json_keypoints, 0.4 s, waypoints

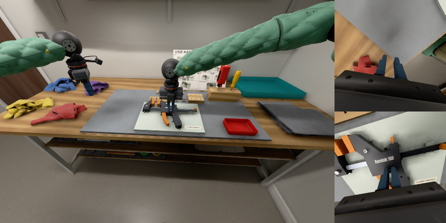R 625 15 66, -1 0 -100, -1 -100 0, 8. L 624 420 156, 0 0 -100, -87 -50 0, 21. Base. Head 3 38. Camera 146 8 435, 78 4 -63, 5 -100 0
{"right": {"points": [626.5, 15.2, 185.8, 624.9, 28.8, 65.8, 624.7, 0.8, 65.9]}, "left": {"points": [624.0, 420.0, 275.5, 606.6, 410.0, 155.5, 641.8, 430.3, 155.6]}, "base": [0.0, 0.0, 0.000], "head": [0.055, 0.672]}

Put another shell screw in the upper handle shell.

{"right": {"points": [624.7, 14.7, 185.1, 625.2, 36.0, 65.1, 624.8, -7.0, 65.1]}, "left": {"points": [624.7, 420.5, 275.4, 606.5, 410.5, 155.5, 641.9, 430.5, 155.4]}, "base": [0.0, -0.6, 0.000], "head": [0.052, 0.671]}
